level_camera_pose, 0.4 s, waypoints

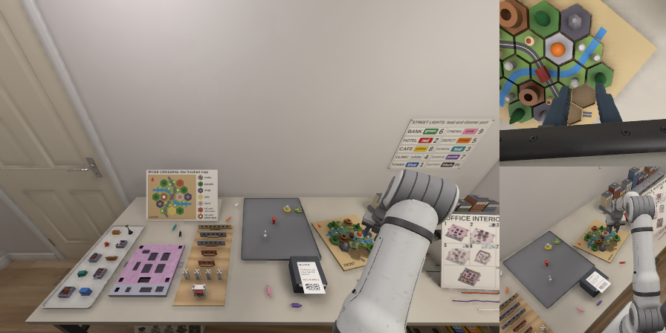R 570 675 518, 6 99 8, 79 0 -61, 32. Base. Camera 770, 0 50 87, 100 0 0
R642669379506599508579500439032 B500500500

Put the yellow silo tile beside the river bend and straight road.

R610667405504600505581500442032
